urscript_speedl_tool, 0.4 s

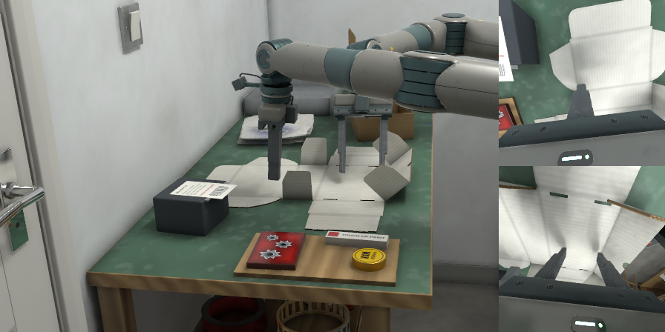R 220 505 1416, -10 90 -42, 97 0 -24, 76. L 21 491 1373, -8 100 2, 24 0 97, 0. Base. Camera 543, -2 32 95, 100 7 0

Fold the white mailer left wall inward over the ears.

speedl(in_tool([0.024, 0.001, 0.055, 0.00, 0.00, 0.01]), a=5) # right
rq_move(103) # right
speedl(in_tool([-0.018, -0.040, -0.001, 0.00, -0.08, 0.00]), a=5) # left
rq_move(254) # left
set_base([0.000, 0.000, 0.000])
